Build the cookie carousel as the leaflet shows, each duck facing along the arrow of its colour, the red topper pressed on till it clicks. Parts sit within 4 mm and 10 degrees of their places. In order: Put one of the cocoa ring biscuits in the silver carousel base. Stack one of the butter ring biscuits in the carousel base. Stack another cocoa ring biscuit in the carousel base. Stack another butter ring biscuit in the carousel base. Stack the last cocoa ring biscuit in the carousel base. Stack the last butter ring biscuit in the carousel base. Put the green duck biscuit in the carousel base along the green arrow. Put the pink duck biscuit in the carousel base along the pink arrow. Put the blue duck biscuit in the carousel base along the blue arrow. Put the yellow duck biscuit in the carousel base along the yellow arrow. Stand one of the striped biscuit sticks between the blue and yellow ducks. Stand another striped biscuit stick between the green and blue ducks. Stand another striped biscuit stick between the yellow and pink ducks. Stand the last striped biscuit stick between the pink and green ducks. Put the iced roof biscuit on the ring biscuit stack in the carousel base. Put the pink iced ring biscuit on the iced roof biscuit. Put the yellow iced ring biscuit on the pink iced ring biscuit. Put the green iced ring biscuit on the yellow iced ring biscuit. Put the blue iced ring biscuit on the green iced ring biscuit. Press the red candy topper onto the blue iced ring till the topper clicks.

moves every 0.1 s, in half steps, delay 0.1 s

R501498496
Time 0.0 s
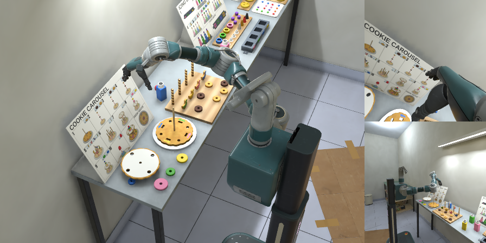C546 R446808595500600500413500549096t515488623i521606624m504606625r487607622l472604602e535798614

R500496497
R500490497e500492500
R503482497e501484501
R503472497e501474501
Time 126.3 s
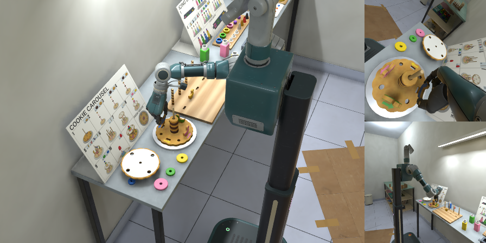C546 R468866602510597521457523413025t515519624i515574625m506545562r490542556l478542551e551809617

R500500500494500502500t500520495r500501500
R500502500488498505500
R502504499488498505500
R502506499491498505500
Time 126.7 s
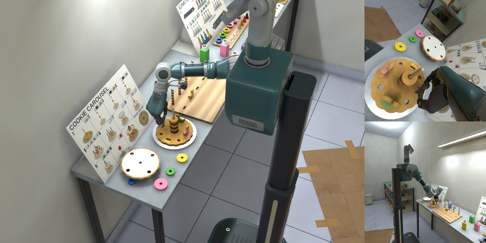C546 R468867602508598517457518412025t514520624i515574625m506545562r490543556l478542551e552810617

R502506499494500505500
R502508499
R500506497
Rt503520496
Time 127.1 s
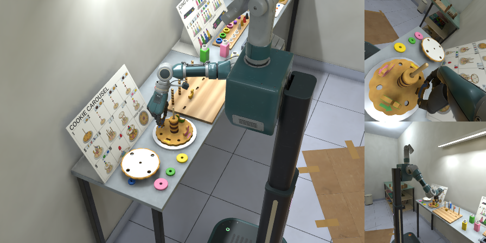C546 R468868602505599512457513411025t514520624i515574625m506545562r490543556l478542551e553810616

R500500497
hold
hold
hold
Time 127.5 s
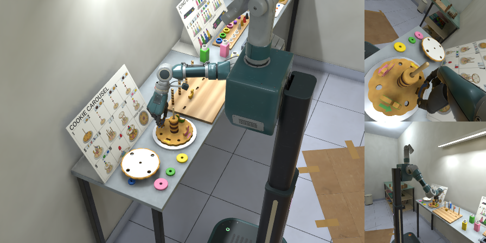C546 R467869602505599512457513411025t515520624i515574625m506545562r490543556l478542551e553810616

hold
R503498497
hold
R503500497
R503502497
hold
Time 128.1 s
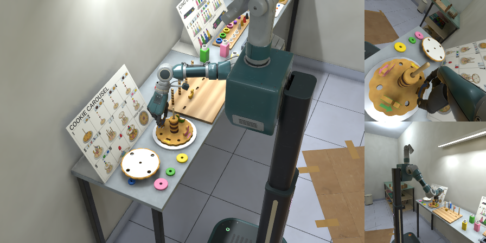C546 R468869602505599512457513411025t515520624i515574625m506545562r490543556l478542551e553810616

R500502497
R500502497
R500502497
R500502497
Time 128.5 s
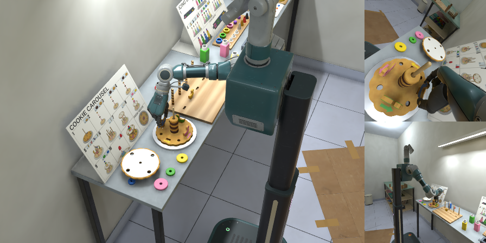C546 R468870602505599512457513411025t515520624i515574625m506545562r490543556l478542551e553810616

R502504496
R503504497
R502506499
R502508499
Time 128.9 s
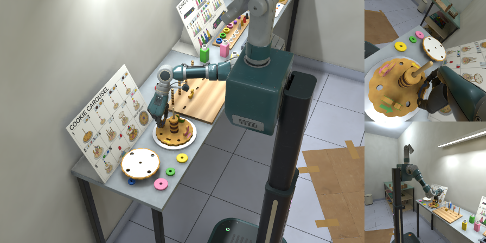C546 R468871602505599512457513411025t515520624i515574625m506545562r490543556l478542551e553811616

R500508497
R500506497
hold
hold
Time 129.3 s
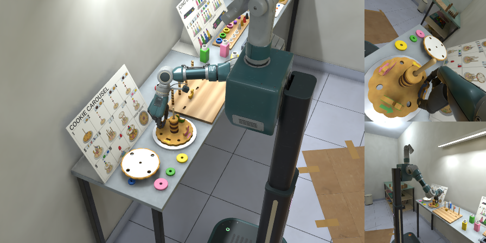C546 R468873602505599512457513411025t515520624i515574625m506545562r490543556l478542551e553811615

hold
Rt500510498i501490498
Rt499500500i500499500
Rt500499500i500501500
Rt500499500i500501500
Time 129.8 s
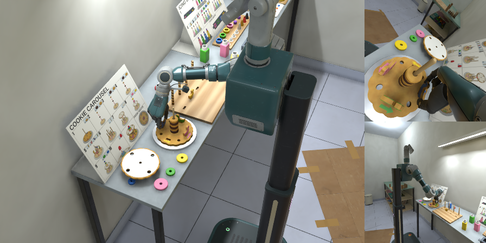C546 R468873602505599512457513411028t514518624i515576625m506545562r490543556l478542551e553811615

Rt500499500i500501500
Rt500498500i500502500
Rt500494500i500506500m500499504r500498503l500499503
Ri500505500m500498507r500499503
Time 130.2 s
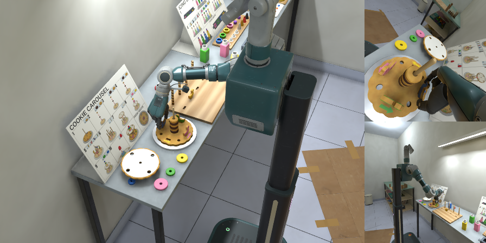C546 R468873602505599512457513411031t514516624i515578625m506545563r490543556l478542551e553811615

Ri500503500m500498507r500498506l501498506
Rt500499500m500500506r500500504l501499504
R499490498m500500505r500499502l500500503
R491474502r500500502l500500502
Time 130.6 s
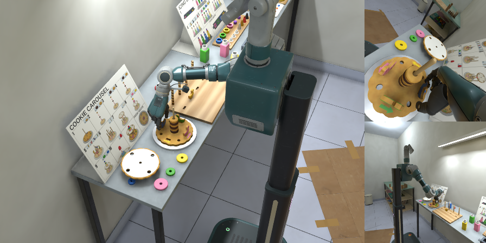C546 R468872602505599512457513411037t514511624i515582625m506543571r490541562l478540557e553811615

R491454511498500501500m500500502r500500502
R499438517498498504500r500500502
R521442534496498511500r500500502l501500501e535488523
R548466556494500518500
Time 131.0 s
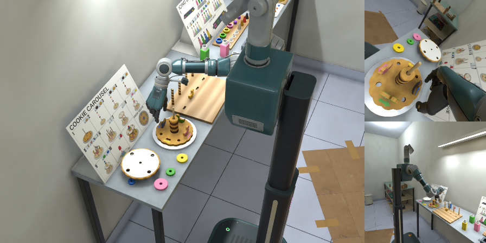C546 R467862605502599511457511410036t514511624i515582625m506543574r490541564l478540558e553809618

R568488571491500521500r500499501
R572496575491500521500r500499501l500499501
R569500575493500522500
R568502573493500522500
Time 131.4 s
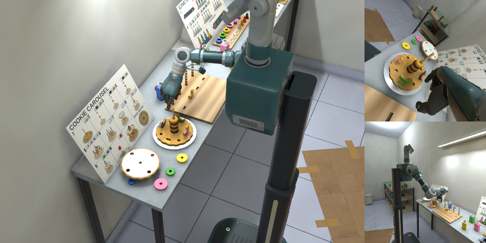C546 R480859621487599505456499410036t514511624i515582625m506543574r490540566l479539559e570805623

R569504575491500521500
R569506575491500521500
R568514571493500519500
R563522564493500519500
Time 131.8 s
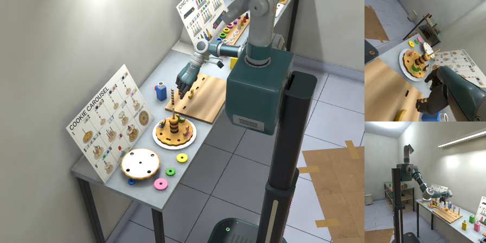C546 R495860638470595499457485411036t514511624i515582625m506543574r490540566l479539560e585801624

R549526551495500515500
R529524531498500510500
R515516514500500506500
R508508503
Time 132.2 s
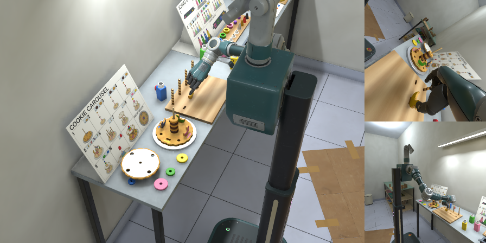C546 R503865648460592495459478411036t514511624i515582625m506543574r490540566l479539560e588802623

hold
hold
hold
hold
R501510502
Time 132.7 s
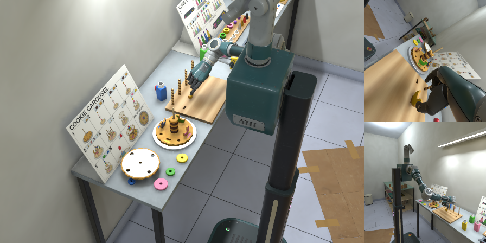C546 R504866648460592495459478411036t514511624i515582625m506543574r490540566l479539560e587802622

R500522503
R491530505
R482532507
R480526507
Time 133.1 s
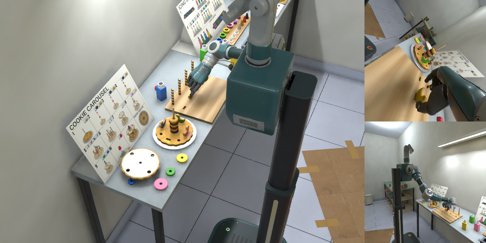C546 R503871650460592495459478411036t514511624i515582625m506543574r490540566l479539560e584803622

R487518503t500503500i500497500
R496508501t500508500i500492500
R500500497t500512500i500488500
Rt501502500i501498500
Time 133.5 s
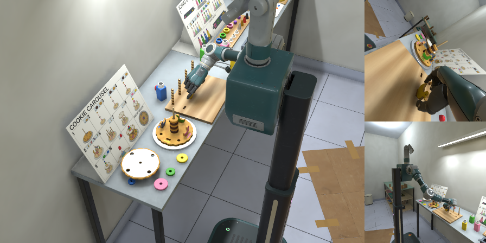C546 R500875651460592495459478411029t514516624i515577625m506543574r490540566l479539560e578805622

Rt501507499i501493499m500500499r500500499l500501499
Rt502515497i502485497m500500497r500500497l501500497
R500496497t501520496i502481496l501500497
R500480497m500500497r500500497l501501497
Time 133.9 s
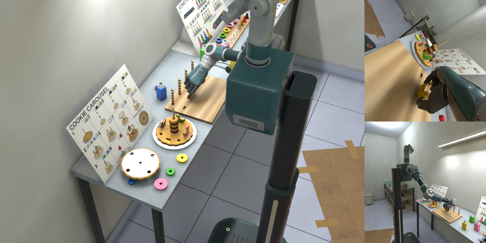C546 R500875651460592495459478411025t515519624i515574625m506543572r490540564l479539558e578805622

R500458494500504500500t501521496i502480496m500500497r500500497l501500497
R498434486500514500500m500500497r500500497l500500498
R493416477500526500500i502480495m500500497r500500497l500500498
R492406470501534502500m500500497r500501497l500500498
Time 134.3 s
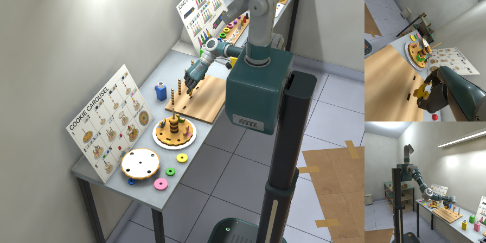C546 R499864649460592498453478415025t515519624i515574625m506543568r490540560l479539555e584803622

R491402465501538502500
R489402462498540501500t502521495m500500497r500501498l500501498
R483404459498542501500e559466495
R481410450500544500500e551466495
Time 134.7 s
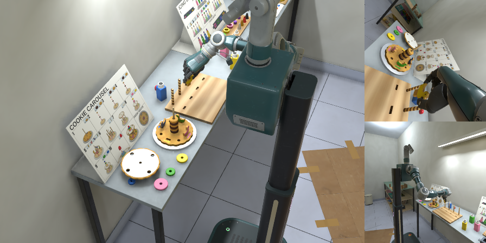C546 R497843643462592510430478432025t515519624i515574625m506544565r490541558l479540552e601798620

R479418442500546500500m500501499r499501499l500501499e538478492
R474434427500546503500e519508479
R470452415500546503500e495548460
R465474406498544501500m500501499r500502499e468584435
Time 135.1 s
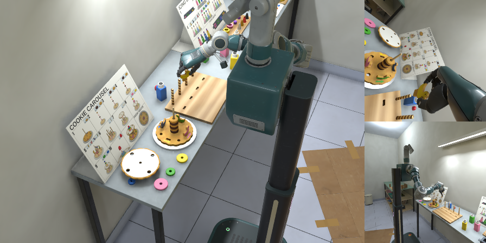C546 R492827629467592523411478459025t515519624i515574625m506544563r490542556l478541551e609794618

R462490403498544501500e445602411
R462498403501542502500e429604392
R462498403503542500500e419592380
R462498403501542502500e415576370
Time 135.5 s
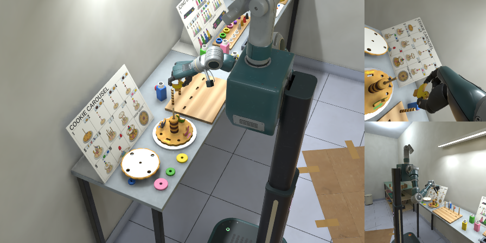C546 R484825609475592532403477490025t515519624i515574625m506545562r490543556l478541551e597815599

R462502403500542500500e420552382
R464520409502540499500e437530420
R468540419503538500500e455514457
R479566442503532500500e476504497
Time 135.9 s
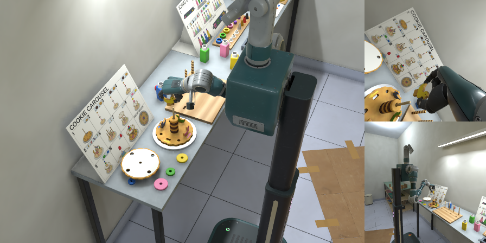C546 R476828589486592537405478520025t515519624i515574625m506545562r490543556l478541551e580827575

R487586464500526500500e491498523
R494598484500518500500e501496528
R498600494500514500500e509496513
R500596497500512500500e510500494
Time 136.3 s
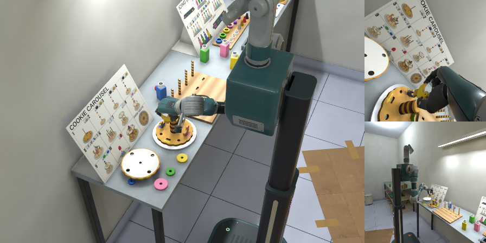C546 R474847582493591540410478536025t515519624i515574625m506545562r490543556l478541551e577827577

R500590497500510500500e507502486
R502570496500506500500e504502489
R500546497e503500495
R502522499e503498500
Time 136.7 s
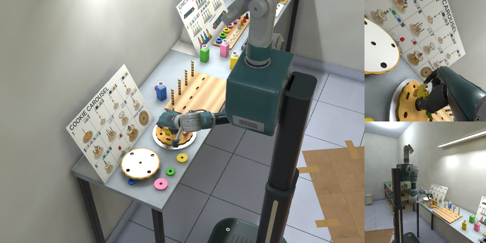C546 R474865582496591540412478542025t515519624i515574625m506545562r490543556l478541551e578827575

R502508499e501498502
Re501500502
hold
hold
hold
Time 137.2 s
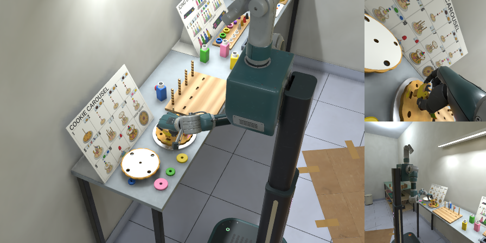C546 R474867582496592540412478542025t515519624i515574625m506545562r490543556l478541551e578827575

R502500499496500498500
R500502500493500495500
R500502500492500494500
R499504498493500495500
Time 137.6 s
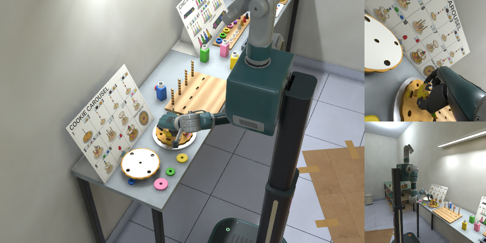C546 R474867582498593537412481543025t515519624i515574625m506545562r490543556l478541551e578827575

R499504498496500495500
R500506497
hold
R503502497
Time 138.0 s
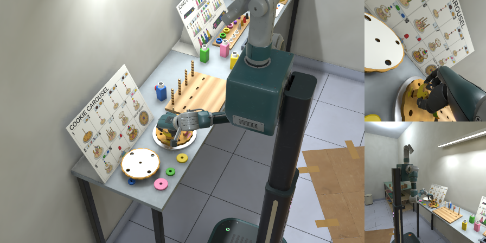C546 R474868582501594534411485543025t515519624i515574625m506545562r490543556l478541551e577828575

hold
hold
R500500497
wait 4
R500502497
R502504499
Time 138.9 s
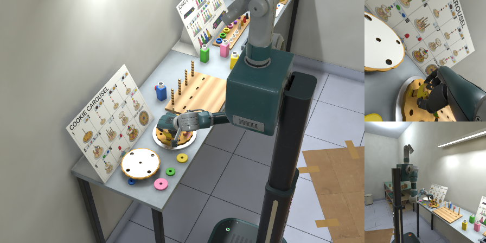C546 R474869582501594534411485543025t515519624i515574625m506545562r490543556l478541551e577828575

R502504499
R502504499
R500504497
hold
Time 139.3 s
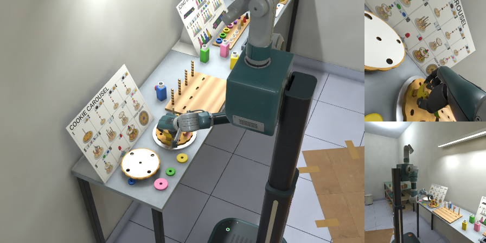C546 R474870582501594534411485543025t515519624i515574625m506545562r490543556l478541551e577828575

R500502497
hold
R502502499
R502504499
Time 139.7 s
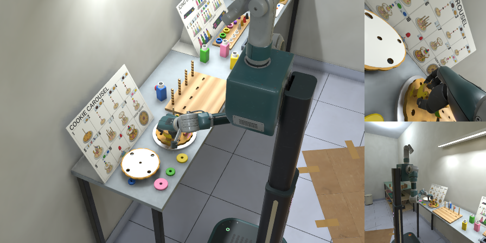C546 R474870582501594534411485543025t515519624i515574625m506545562r490543556l478541551e577828575

R500508497
R500510497
R500508497
R500506497
